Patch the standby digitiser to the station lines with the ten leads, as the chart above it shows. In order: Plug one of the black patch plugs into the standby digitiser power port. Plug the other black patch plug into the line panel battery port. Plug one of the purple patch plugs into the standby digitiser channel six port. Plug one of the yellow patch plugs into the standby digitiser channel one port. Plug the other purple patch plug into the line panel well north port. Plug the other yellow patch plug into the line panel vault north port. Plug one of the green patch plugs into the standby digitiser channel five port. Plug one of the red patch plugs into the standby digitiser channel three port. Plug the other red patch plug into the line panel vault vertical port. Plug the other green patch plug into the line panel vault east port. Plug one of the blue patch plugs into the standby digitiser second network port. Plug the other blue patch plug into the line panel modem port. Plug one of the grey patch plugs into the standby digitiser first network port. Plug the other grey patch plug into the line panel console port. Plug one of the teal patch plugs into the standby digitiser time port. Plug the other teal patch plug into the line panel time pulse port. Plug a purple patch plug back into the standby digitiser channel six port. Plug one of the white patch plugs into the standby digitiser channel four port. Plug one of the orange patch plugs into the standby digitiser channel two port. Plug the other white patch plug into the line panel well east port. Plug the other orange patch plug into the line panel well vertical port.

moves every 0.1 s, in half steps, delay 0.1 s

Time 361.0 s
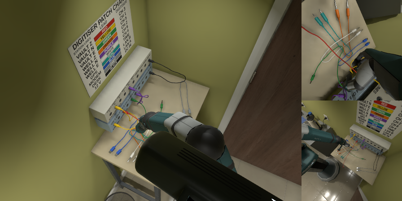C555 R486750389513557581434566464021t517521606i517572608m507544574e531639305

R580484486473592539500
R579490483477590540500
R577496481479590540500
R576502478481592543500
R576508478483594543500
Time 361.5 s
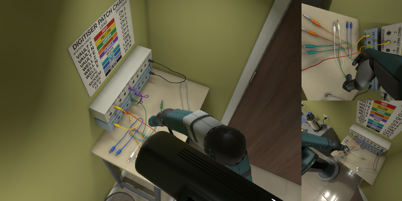C555 R508748382540583539409531526021t517521606i517572608m507544574e541632301

R574514478486594546500
R572520475490592547500
R571524473491590549500
R570530471495590550500
R570540471497590553500
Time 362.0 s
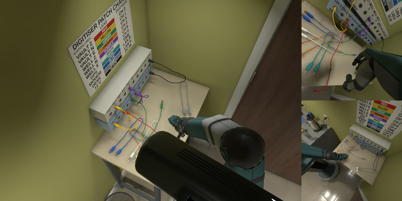C555 R526754373513599502455504589022t517521606i517572608m507544574e550629298

R568550468500588554500
R566562468504584555500
R564574469506580555500
R555586471509570552500
R548596473511558544500
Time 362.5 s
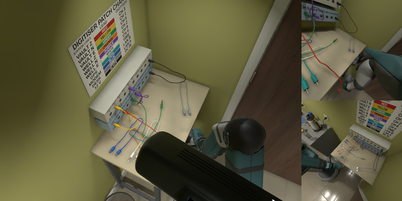C555 R541770365464592513534499594022t517521606i517572608m507544574e555635309

R539602479513546536500
R529602483513534528500
R521602485513522520500
R514602487515516514500
R511598488513512512500
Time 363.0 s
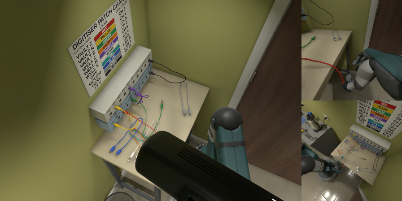C555 R548799361447575540564504577022t517521606i517572608m507544574e558677341

R509592490512508509500
R506572491511506507500
R506550493507504504500
R505524497
hold
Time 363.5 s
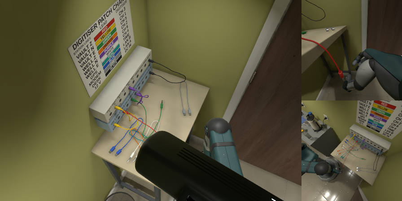C555 R549816359445568549568502574022t517521606i517572608m507544574e559700346

R500500500
R500500500
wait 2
R482512508498484483500
R467522516498470468500
R474516512498478477500
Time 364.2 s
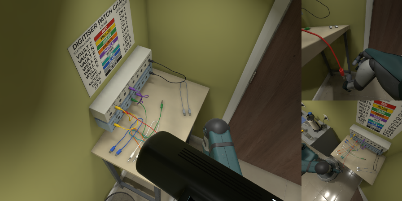C555 R547818360448573544561496579022t517521606i517572608m507544574e558701346

hold
hold
hold
R498500499500500500500
hold
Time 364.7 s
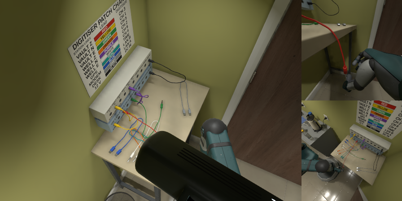C555 R545820361450577540555493583022t517521606i517572608m507544574e555701346

hold
R498500499
hold
R500500500
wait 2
R492510508498498499500
R485518517498496499500
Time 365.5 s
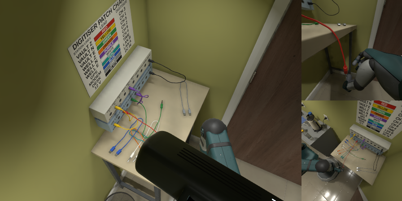C555 R545820361450577540555493583022t517521606i517572608m507544574e555701346

R482520520499494498500
R483518518497494497500
R489510510
R497502503
hold
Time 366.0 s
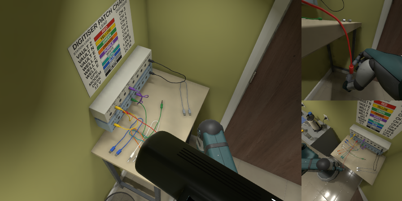C555 R541824365449578536551494586022t517521606i517572608m507544574e552702345

hold
Rt501505500i501495500
hold
Ri501495500
Ri500495500
Rt500502500i500495500
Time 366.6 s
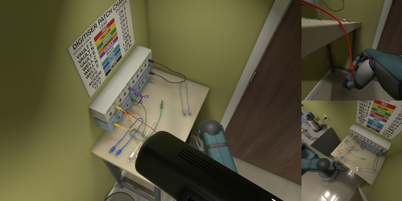C555 R541824365449578536552494586015t517525606i517567608m507544574e552702345

Rt500502500i501495500
Rt500503500i501494500
Rt500504500i501495500
Rt500504500i500495500
Rt500504500i500494500
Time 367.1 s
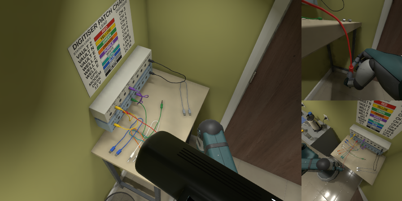C555 R541824365449578536552494586007t517529607i518559608m507544574e552702345

Rt500504500
Rt500500499i500498498
Rt501504497i501496496m500500498
Rt501507495i502493494m500500497
Rt501508496m500500497
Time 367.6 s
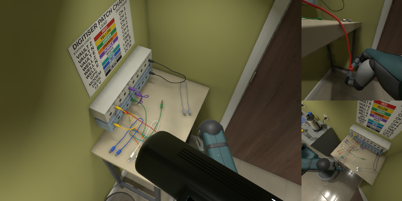C555 R541824365449578536552494586004t517531607i519556608m507544574e552702345

Rt501508496i502490495m500500497
Rm500500497
Rm500500497
Rt500508496m500500497
hold
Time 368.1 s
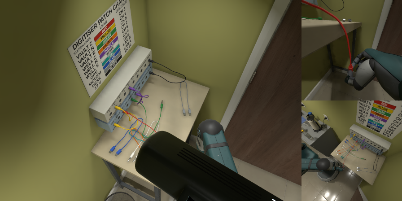C555 R541824365449578536552494586002t518533607i519557608m507544568e552702345

Rm500500497
hold
Rm500500497
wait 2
Rt501512493i502486492m500501499
Rt502516490i503483489
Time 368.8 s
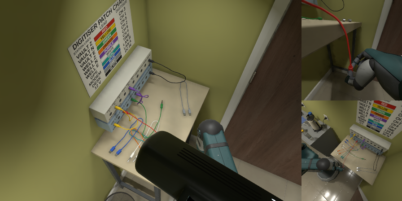C555 R541824365449578536552494586002t518533607i519557608m507544564e552702345

hold
Rt502518489i504482488
hold
hold
R505480497499498496500
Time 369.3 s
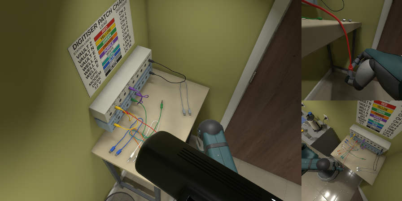C555 R541824365449578536552494586003t518533607i518557609m507545563e552702345

R508454494499494489500
R512420493498490483500
R512394493498484475500
R506382493496476468500
R497378495494468461500
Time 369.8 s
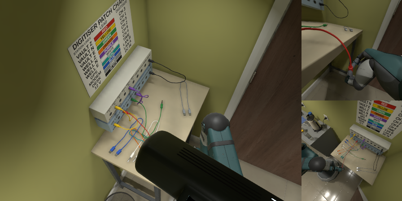C555 R544808363457585531544489589003t518533607i519557609m507545563e554683343

R488378497493458457500
R480376499492450452500
R469378500493442449500
R458380504493434447500
R445384504496424443500
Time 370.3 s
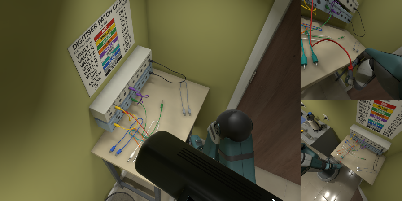C555 R541776362488598515498485599003t518533607i519557609m507545563e554641316

R437390504499418442500
R427398504502414443500
R419406502506410446500
R413414502512408447500
R409420501515406448500
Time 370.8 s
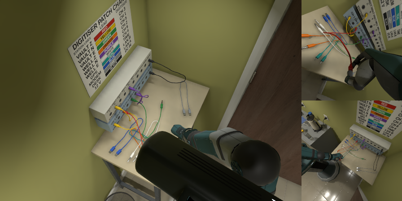C555 R525744364531591528421509560003t518533607i519557609m507545563e553623282

R407428501517406451500
R406436503519408451500
R406448505522410454500
R407458507526410457500
R409476509529412458500
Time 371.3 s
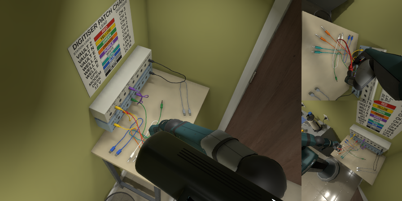C555 R501726367524566571413547486003t518533607i519557609m507545563e550622278

R410494514531416460500
R410512520532420463500
R409526524536424466500
R412532527532434471500
R414532529527446476500
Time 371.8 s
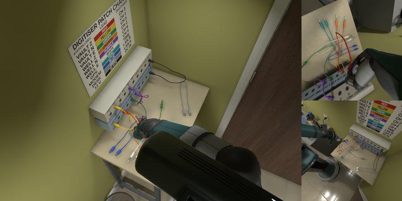C555 R477726372483541590457579456003t518533607i519557609m507545563e541626285

R420526531521462485500
R428520529512476493500
R448512524505488497500t500518489
R467506516
R484502506
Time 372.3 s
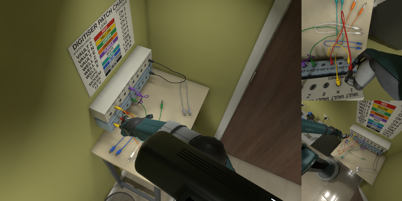C555 R456732380460531586482590459003t518533607i519557609m507545563e528635295

R494500500
hold
hold
hold
hold
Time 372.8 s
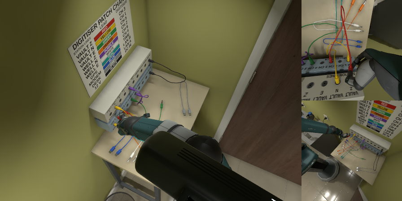C555 R454732381459531586482590459003t517533607i518557609m507545563e527636296

R502498499
R504498499
hold
hold
hold
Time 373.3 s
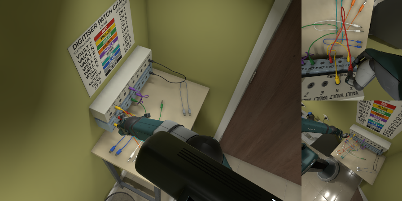C555 R455732381459531586482590459003t517533607i518557609m507545563e527636296

hold
R492500506496502499500
R482500512494506500500
R483502510496504501500
R488500505
R493498504
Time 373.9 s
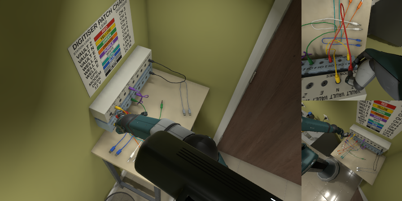C555 R452732383461533586481588457003t517533607i518557609m507545563e525637298

R493498504
hold
hold
R495500505500500500500
R493500504
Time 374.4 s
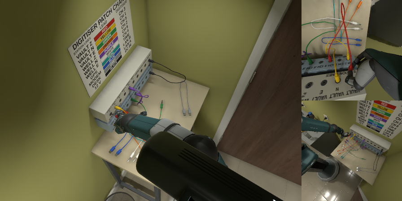C555 R451732383461534586481588457003t518533607i519557609m507545563e525638298

hold
R502500501
R509500498
R509506498505494497500
R504508499509490496500
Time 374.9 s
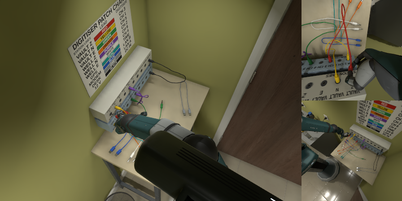C555 R452732383461533586481589457003t517533607i519557609m507545563e525637298

R498506501
R493504504502498501500
R491500504
R491498504
hold
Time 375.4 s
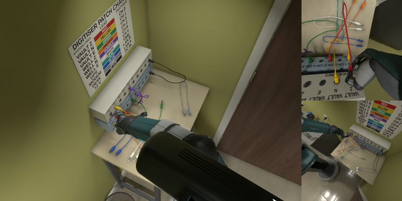C555 R451734383457531585484590460003t518533607i519557609m507545563e525638298

R492498506
hold
R490498506
hold
hold
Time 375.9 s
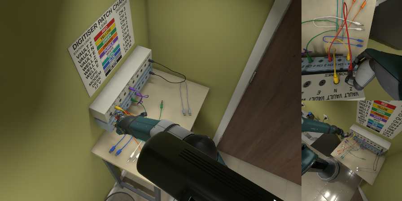C555 R451734383457531585484590460003t518533607i519557609m507545563e524638298

hold
hold
hold
R501498502
R508496500
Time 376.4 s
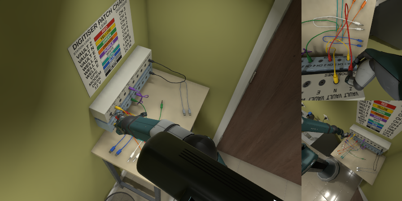C555 R451734383457530585484590460003t518533607i519557609m507545563e524638298

R510490501
R508482500
R501488502
R493496504
R490500506
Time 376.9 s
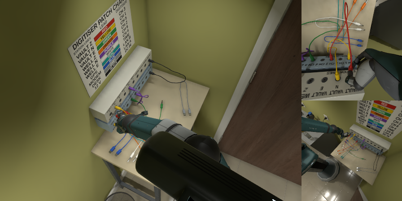C555 R452731383458530585484590460003t517533607i519557609m507545563e526637297

R493500504
R493498504
hold
hold
R501500502
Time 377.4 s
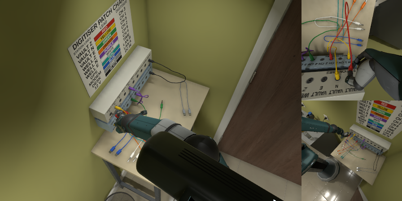C555 R451731383458531585484590460003t517533607i519557609m507545563e525637298

R507500498
R504506493
R501506490
R497504495498500499500
R493502502
